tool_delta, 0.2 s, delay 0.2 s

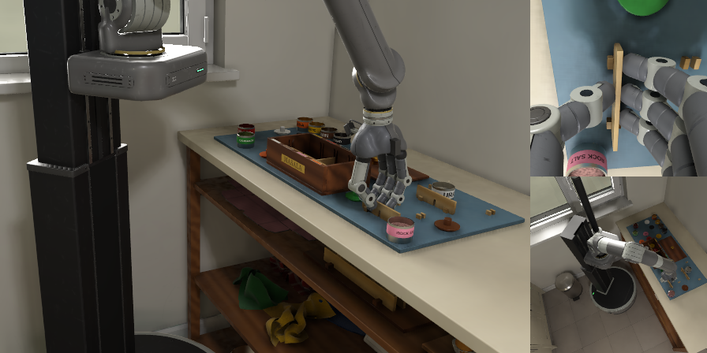R 259 468 1204, 10 99 5, 87 -11 48, 2, tips 0 -14 176, 30 11 178, 0 11 178, -30 11 178. Base. Camera 516, 1 33 94, 100 -4 0

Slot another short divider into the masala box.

R500501494500500500498t500530484i500485493m500485493r500485493
